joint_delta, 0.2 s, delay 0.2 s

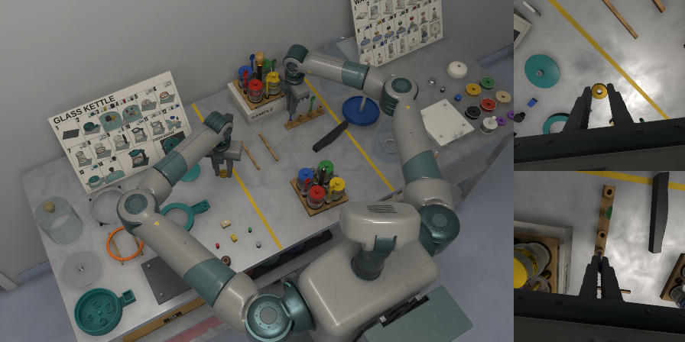R joints 91 30 -94 68 -88 87 -52, 749 -245 879, 0 1 -100, -100 0 0, 7. L joints 91 25 -91 94 -89 89 31, 629 90 883, -1 0 -100, -61 -79 1, 31. Torso joints 631. Base. Camera -161 395 2291, 45 -25 -86, -48 -88 0

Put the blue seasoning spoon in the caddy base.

R525503508506512526504494 L500500500500500500500491 B500500500
